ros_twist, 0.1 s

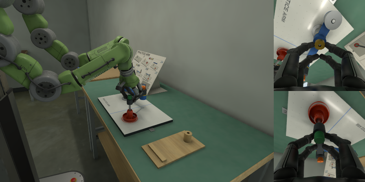R 531 -93 129, 28 25 -93, -66 75 0, 19, tips 18 -17 147, 18 18 147, -18 15 146, -18 -14 146. L 566 117 121, 15 -14 -98, 70 72 0, 23, tips 19 20 146, 18 -19 146, -18 -8 142, -18 8 142. Base. Camera 311 -795 461, 30 88 -38, 95 -31 2

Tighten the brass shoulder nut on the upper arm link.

right_twist: {linear: {x: 0.000, y: 0.000, z: 0.000}, angular: {x: 0.00, y: 0.00, z: 0.00}}
right_gripper: {position: 0.004}
right_thumb: {thumb_x: 0.000, thumb_y: 0.000, thumb_z: 0.000}
right_index: {index_x: 0.000, index_y: 0.000, index_z: 0.000}
right_middle: {middle_x: 0.000, middle_y: 0.000, middle_z: 0.000}
right_ring: {ring_x: 0.000, ring_y: 0.000, ring_z: 0.000}
left_twist: {linear: {x: -0.028, y: -0.016, z: -0.001}, angular: {x: 0.01, y: -0.01, z: -2.07}}
left_gripper: {position: 0.008}
left_thumb: {thumb_x: 0.000, thumb_y: -0.031, thumb_z: -0.011}
left_index: {index_x: 0.000, index_y: 0.033, index_z: -0.012}
left_middle: {middle_x: 0.000, middle_y: 0.042, middle_z: -0.008}
left_ring: {ring_x: 0.000, ring_y: -0.039, ring_z: -0.010}
cmd_vel: {linear: {x: 0.000, y: 0.000}, angular: {z: 0.00}}
